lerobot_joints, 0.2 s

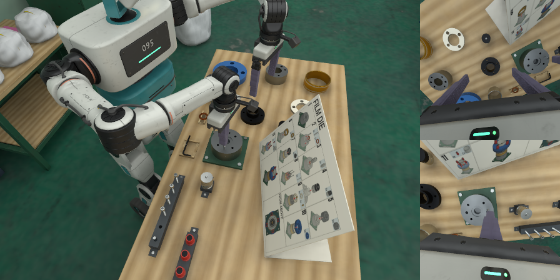R joints 98 14 -97 92 -83 86 -108, 441 -12 114, 1 -1 -100, 9 -100 1, 0. L joints 105 51 -92 105 -78 97 -126, 443 242 193, 0 0 -100, 0 -100 0, 128. Torso joints 390. Base. Camera 733 -474 824, -37 49 -79, 82 58 -3
{"right_j1.pos": 98.1, "right_j2.pos": 13.9, "right_j3.pos": -96.6, "right_j4.pos": 91.9, "right_j5.pos": -82.9, "right_j6.pos": 85.7, "right_j7.pos": -107.8, "right_grip.pos": 0, "left_j1.pos": 105.3, "left_j2.pos": 51.5, "left_j3.pos": -91.7, "left_j4.pos": 104.8, "left_j5.pos": -78.1, "left_j6.pos": 97.2, "left_j7.pos": -126.1, "left_grip.pos": 100, "t1.pos": 389.9, "forward.pos": 0.0, "left.pos": 0.0, "turn_left.pos": 0.0}

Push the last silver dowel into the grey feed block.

{"right_j1.pos": 100.2, "right_j2.pos": 20.4, "right_j3.pos": -97.2, "right_j4.pos": 96.2, "right_j5.pos": -81.2, "right_j6.pos": 85.5, "right_j7.pos": -104.4, "right_grip.pos": 26, "left_j1.pos": 105.5, "left_j2.pos": 58.8, "left_j3.pos": -91.4, "left_j4.pos": 110.8, "left_j5.pos": -78.0, "left_j6.pos": 98.2, "left_j7.pos": -127.3, "left_grip.pos": 100, "t1.pos": 390.2, "forward.pos": -0.1, "left.pos": -0.1, "turn_left.pos": 0.0}
